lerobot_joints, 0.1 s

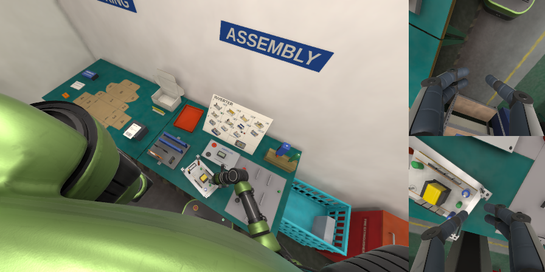R joints -35 -14 96 40 -71 101, 297 14 93, 0 1 -100, 24 -97 -1, 28, tips 0 -25 146, 12 21 147, -12 21 146. L joints 75 10 81 -37 -108 -69, 125 635 150, 0 0 -100, -97 -23 0, 29, tips 0 24 145, 12 -22 146, -12 -22 146. Torso joints 810. Base. Camera 93 27 1015, 45 17 -87, 36 -93 0
{"right_j1.pos": -35.0, "right_j2.pos": -13.6, "right_j3.pos": 96.5, "right_j4.pos": 39.7, "right_j5.pos": -70.8, "right_j6.pos": 101.5, "right_grip.pos": 22, "right_thumb_x.pos": 0.0, "right_thumb_y.pos": -24.7, "right_thumb_z.pos": 146.4, "right_index_x.pos": 11.5, "right_index_y.pos": 20.7, "right_index_z.pos": 146.6, "right_middle_x.pos": -11.5, "right_middle_y.pos": 20.6, "right_middle_z.pos": 146.5, "left_j1.pos": 75.3, "left_j2.pos": 9.8, "left_j3.pos": 81.1, "left_j4.pos": -36.7, "left_j5.pos": -108.4, "left_j6.pos": -68.5, "left_grip.pos": 23, "left_thumb_x.pos": 0.0, "left_thumb_y.pos": 24.0, "left_thumb_z.pos": 145.5, "left_index_x.pos": 11.5, "left_index_y.pos": -22.3, "left_index_z.pos": 146.1, "left_middle_x.pos": -11.5, "left_middle_y.pos": -22.3, "left_middle_z.pos": 146.1, "t1.pos": 810.2, "forward.pos": 0.0, "left.pos": 0.0, "turn_left.pos": 0.0}

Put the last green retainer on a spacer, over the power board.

{"right_j1.pos": -21.7, "right_j2.pos": -15.4, "right_j3.pos": 98.9, "right_j4.pos": 40.2, "right_j5.pos": -81.1, "right_j6.pos": 90.0, "right_grip.pos": 20, "right_thumb_x.pos": 0.0, "right_thumb_y.pos": -22.7, "right_thumb_z.pos": 145.1, "right_index_x.pos": 11.5, "right_index_y.pos": 21.1, "right_index_z.pos": 145.9, "right_middle_x.pos": -11.5, "right_middle_y.pos": 20.8, "right_middle_z.pos": 146.4, "left_j1.pos": 75.2, "left_j2.pos": 9.9, "left_j3.pos": 81.0, "left_j4.pos": -36.7, "left_j5.pos": -108.3, "left_j6.pos": -68.4, "left_grip.pos": 23, "left_thumb_x.pos": 0.0, "left_thumb_y.pos": 24.3, "left_thumb_z.pos": 145.5, "left_index_x.pos": 11.5, "left_index_y.pos": -22.6, "left_index_z.pos": 146.2, "left_middle_x.pos": -11.5, "left_middle_y.pos": -22.6, "left_middle_z.pos": 146.2, "t1.pos": 810.3, "forward.pos": -0.2, "left.pos": 0.0, "turn_left.pos": 0.0}
